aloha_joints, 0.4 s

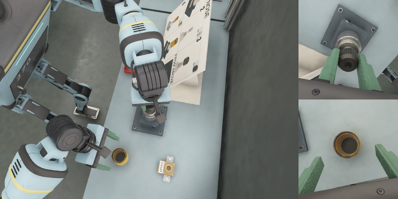R joints 98 52 -61 126 -117 96 62, 501 -225 88, 43 3 -90, 7 -100 0, 88. L joints 125 -5 -84 52 -88 99 -10, 581 -49 135, 0 0 -100, -93 -38 0, 30. Torso joints 386. Camera 653 -293 810, -11 37 -92, 95 30 0
[2.181, -0.092, -1.458, 0.909, -1.544, 1.723, -0.172, 0.27, 1.702, 0.906, -1.073, 2.197, -2.039, 1.668, 1.079, 0.80, 0.386]

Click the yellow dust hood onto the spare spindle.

[2.177, -0.078, -1.451, 0.935, -1.550, 1.717, -1.058, 0.00, 1.703, 0.905, -1.073, 2.198, -2.039, 1.669, 1.080, 0.80, 0.386]
